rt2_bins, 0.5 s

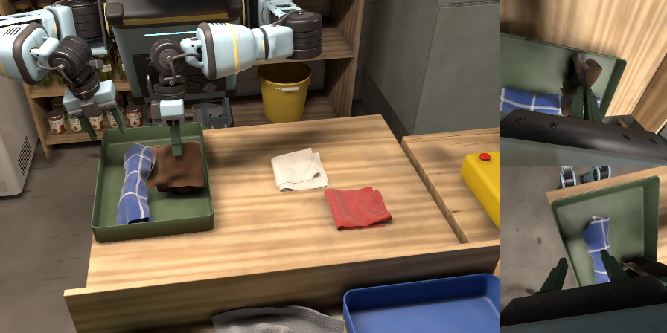R 418 -186 121, -6 19 -98, 1 98 19, 62. L 528 -22 129, 28 0 -96, 96 -1 28, 4. Base. Camera 1494 21 832, -78 10 -62, 14 99 -1

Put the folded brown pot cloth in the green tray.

0 128 128 128 128 128 128 112 105 128 115 127 116 129 251 128 128 128
